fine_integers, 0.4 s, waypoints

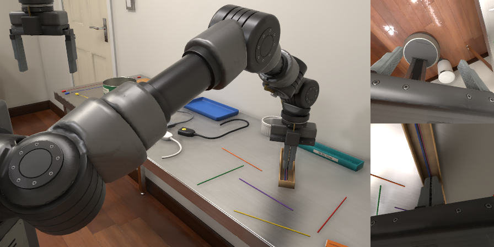R 552 -649 30, 0 0 -100, -18 -98 0, 2. L 454 -59 308, 0 0 -100, 0 -100 0, 110. Camera -246 -455 484, 91 10 -40, 11 -99 0
55204,-64899,3023,-31259,2843,72,150,45351,-5867,30791,31414,-7,-4,11000

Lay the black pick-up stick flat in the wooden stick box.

55249,-64898,1863,-31260,2848,51,0,45357,-5865,30789,31412,-8,-2,11000
